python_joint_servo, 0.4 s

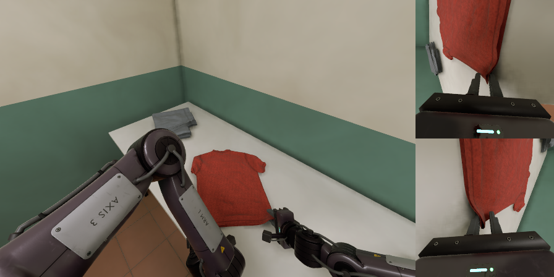R joints 68 74 -124 124 17 -41 -11, 443 -232 28, 72 13 -68, 67 12 73, 20. L joints 93 -19 -139 111 -85 -43 154, 395 46 28, 72 13 -68, -67 -11 -74, 20. Torso joints 737. Base. Head 3 39. Camera 140 2 659, 77 4 -63, 5 -100 0
right.servo_j([1.181, 1.289, -2.155, 2.170, 0.289, -0.716, -0.187])
right.gripper.move(0.020)
left.servo_j([1.618, -0.324, -2.419, 1.934, -1.478, -0.756, 2.686])
left.gripper.move(0.020)
torso.move(0.737)
base.move(0.000, 0.000, 0.000)
head.move(0.052, 0.682)

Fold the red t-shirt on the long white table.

right.servo_j([1.183, 1.340, -2.158, 2.181, 0.286, -0.679, -0.205])
left.servo_j([1.638, -0.279, -2.418, 1.988, -1.452, -0.766, 2.674])
head.move(0.050, 0.684)
